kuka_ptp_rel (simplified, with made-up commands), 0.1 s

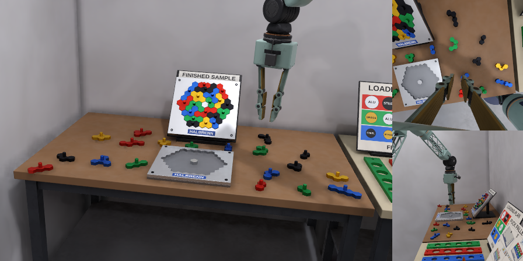R joints -45 27 105 1 47 63, 532 516 206, 0 1 -100, -31 -95 -1, 26. Torso joints 94. Base. Camera -828 617 609, 94 10 -34, 12 -99 5

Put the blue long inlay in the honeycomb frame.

PTP_REL {A1 1.27, A2 -0.69, A3 3.19, A4 0.00, A5 -2.50, A6 -1.27}
